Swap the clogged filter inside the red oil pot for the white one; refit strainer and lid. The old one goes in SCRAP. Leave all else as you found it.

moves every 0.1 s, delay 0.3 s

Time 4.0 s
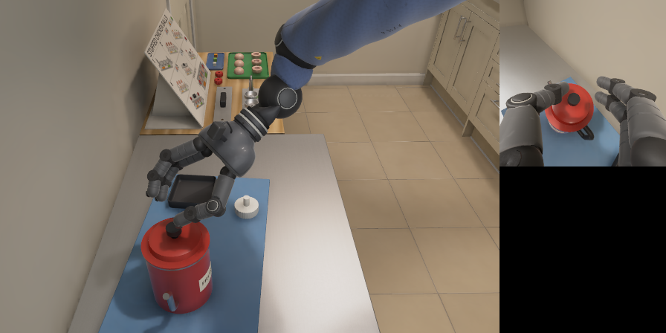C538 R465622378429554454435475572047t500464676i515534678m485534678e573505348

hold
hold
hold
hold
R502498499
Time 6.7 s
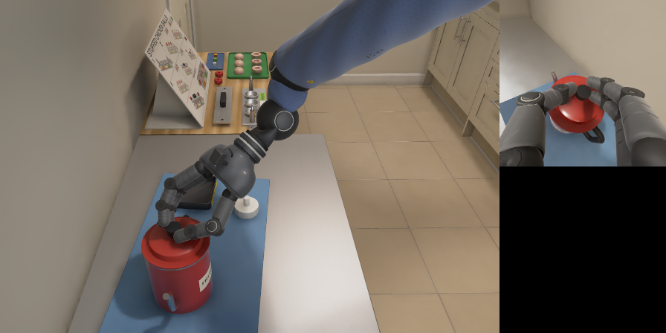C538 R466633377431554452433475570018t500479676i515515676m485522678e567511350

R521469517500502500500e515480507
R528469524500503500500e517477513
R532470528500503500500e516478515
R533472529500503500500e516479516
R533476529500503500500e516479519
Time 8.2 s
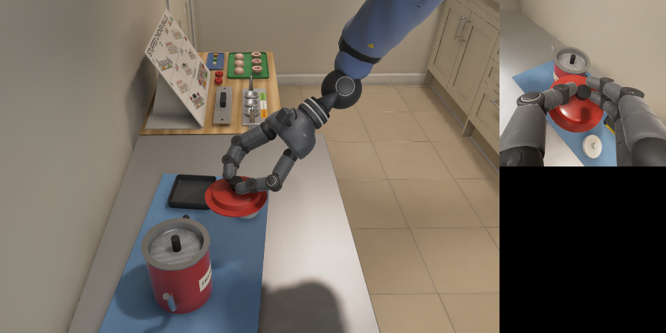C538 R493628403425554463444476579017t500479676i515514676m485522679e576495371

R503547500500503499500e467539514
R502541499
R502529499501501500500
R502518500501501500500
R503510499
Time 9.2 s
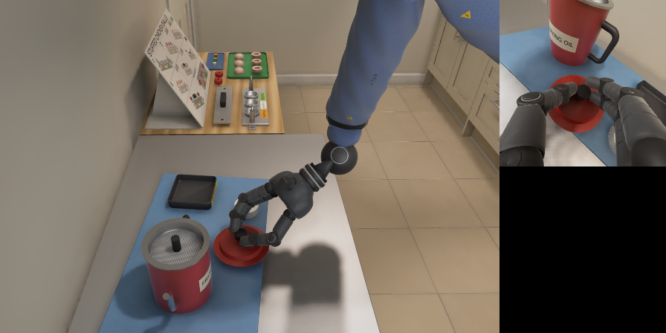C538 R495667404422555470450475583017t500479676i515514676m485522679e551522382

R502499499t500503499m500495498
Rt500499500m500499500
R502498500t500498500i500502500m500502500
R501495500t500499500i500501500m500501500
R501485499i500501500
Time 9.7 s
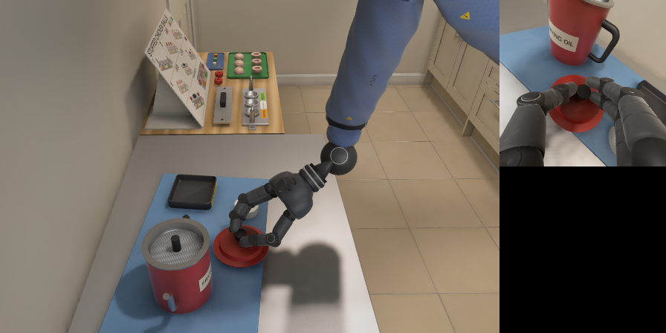C538 R494667404422555470450475583017t500479676i515514676m485522679e550522382

R501475499e513483496
R498464496500498501500t500501500i500503500e518476493
R493457493500495501500i500505501m500499500e522474487
R487455487500493500500e523476480
R481458482500493500500t500499500i500504501m500499499e521480477
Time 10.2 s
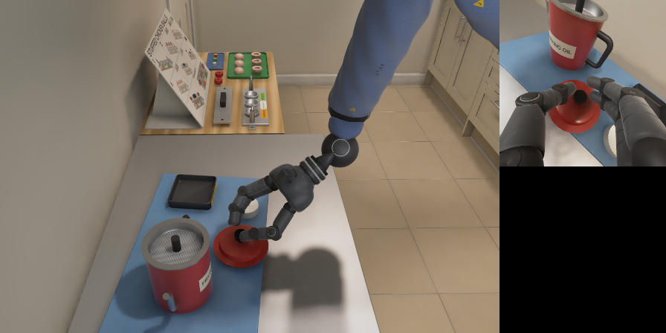C538 R494660404422555469450476583020t500477676i515515676m485524679e554517381

R476462478500493500500i500503501e517485478
R473466475500493500500i500502501e513490480
R471469473500492500500
R470471472500492501500
R471474472500493501500
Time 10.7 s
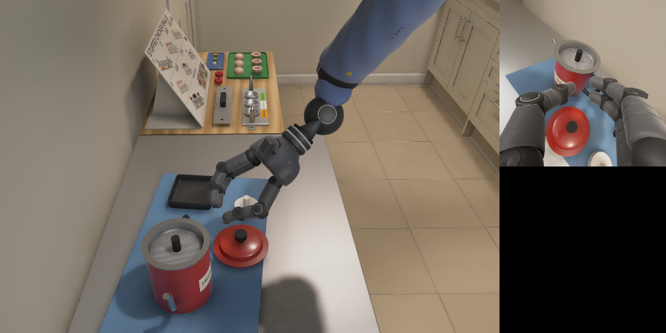C538 R486640396426555461441476577022t500477676i515521677m485522678e567504369

R472479472499494500500e501503489
R478489477499496500500e497506495
R486498486500498501500e493508499
R494504493500499501500
R499505497
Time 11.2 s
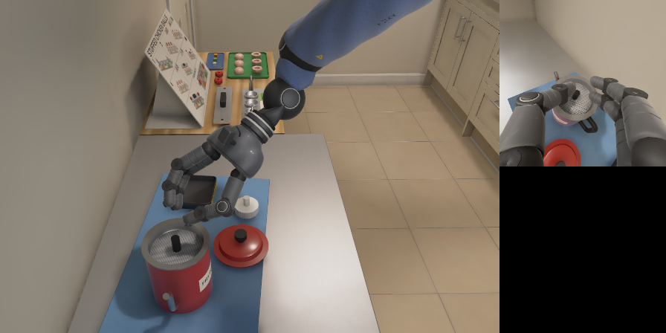C538 R468625380433555450430476567023t500476676i515522678m485522678e571502360

R502504499
R502501500
R502500500
hold
hold
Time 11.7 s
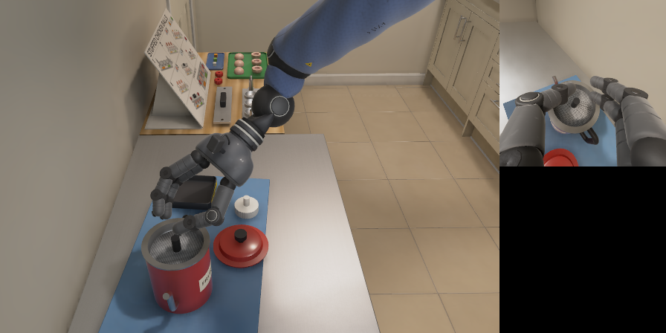C538 R465628377434555449429476566024t500476676i515522678m485522678e570504359

hold
R501509498
R502520497
R502524498
R501521499t500503500i500496500m500496500e485515507
R502514499t500504500
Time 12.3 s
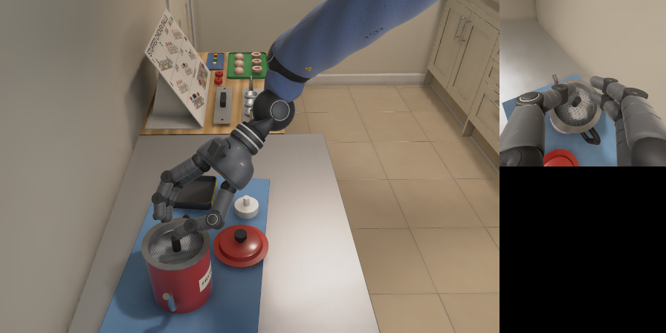C538 R466631377433555449429476567024t500476676i515522678m485522678e568505359

R502507499i500496500m500496500
R502502499t500504500i500495500m500495500
Rt500504500
Rt500504500i500495500m500495500
Rt500504500i500495500m500495500
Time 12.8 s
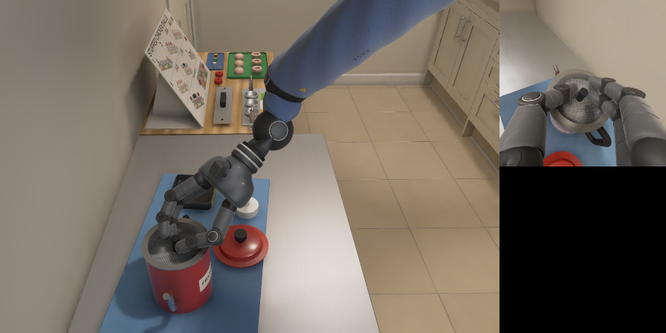C538 R466640377433554449429476567016t500480676i515518678m485519678e563511360

Rt500499500i500495500m500501500
Ri500495500m500501500
Ri500495500
Rt500502499i500500499m500497499
Rt500505499i500499499m500495499
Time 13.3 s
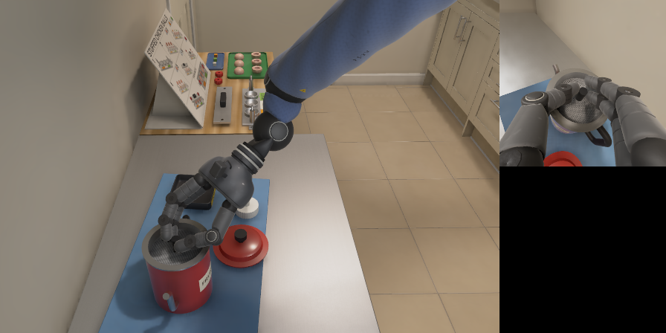C538 R466640377433555449429476567009t500482677i515511678m485516679e563511360

hold
R502496500m500496499
R501486499t500504499
R501475500i500499500m500495498
R499471505500499500500
R495473514500498500500m500494498e502491517
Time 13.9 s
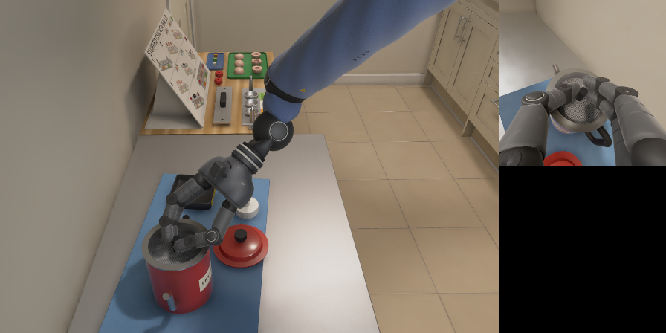C538 R466640377433555449429476567006t500484676i515509677m485516679e563511360

R486477529500497500500e494496532
R480480540500496500500e487503542
R478484545500496500500e484508548
R478486546500496501500
R480489542500496501500
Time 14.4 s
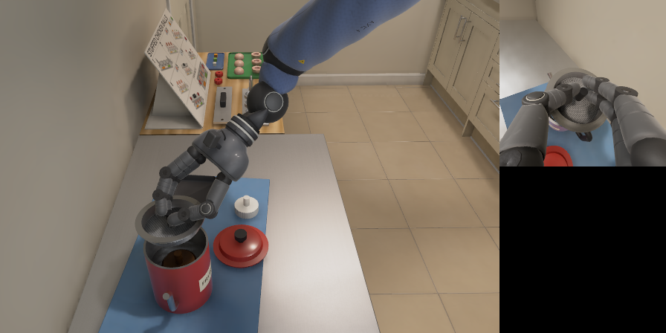C538 R462627383435555448428476565005t500484676i515508677m485515678e566505366

R483496537500496501500
R487515529500496501500e478526542
R490534522500496501500e474535540
R493546515500496500500e472542533
R496550509500495500500e473544527
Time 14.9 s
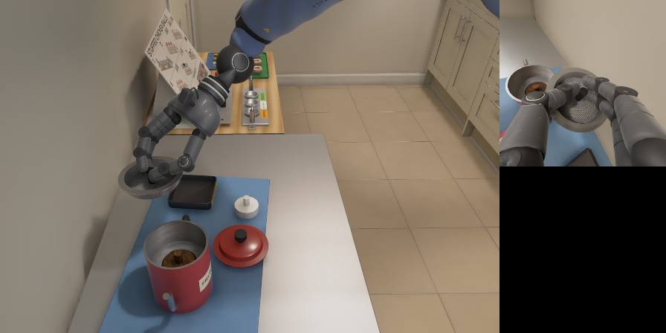C538 R450622407439555442423476558005t500484676i515508677m485515678e559510388

R499551505500496501500e475545524
R501550503500496501500e477545521
R502548502500496500500e480544518
R501543501500497500500e482542516
R501533500e487533512
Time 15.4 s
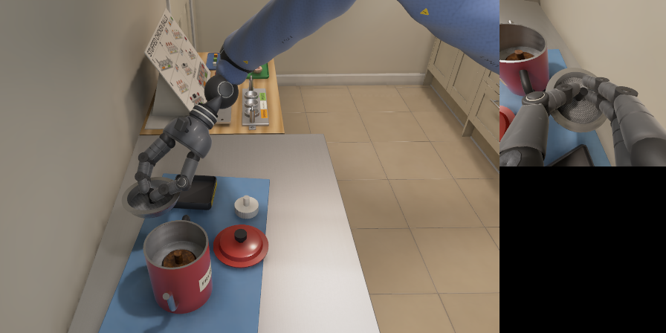C538 R446647415445555437418476551005t500484676i515508677m485515678e546529404

R502520499500499500500
R502510499
R502505499
hold
hold
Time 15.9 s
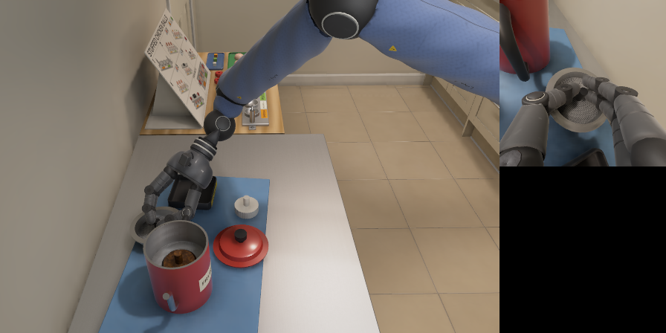C538 R446669416448554434415476547005t500484676i515508677m485515678e539546410

R501498500
hold
Rt500503499m500496499
R501498499t500501500m500499500
R501499499t500499500i500501500m500501500
R501498499t500498500i500503500m500502500
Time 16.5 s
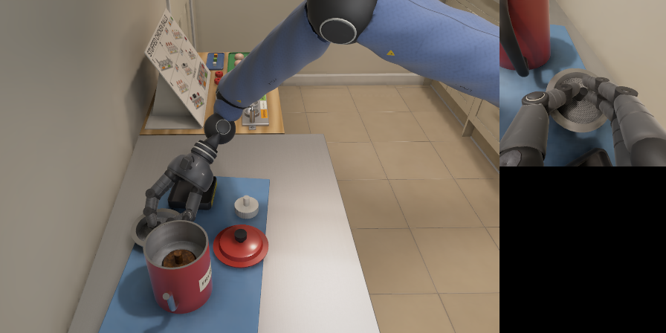C538 R446670416448555434415476547005t500484677i515508677m485515678e538547410

R501495499t500500499i500501500m500500499
R501484499t500499500i500502500m500501500
R502473499501501499500t500498500i500502500m500502500
R502463498504504495500t500498500m500502500
R502458496507507490500t500499500i500506501m500501500e514464466
R502457494508509487500t500501500m500499500e516464459
R503459494509510486500i500505501e516469456
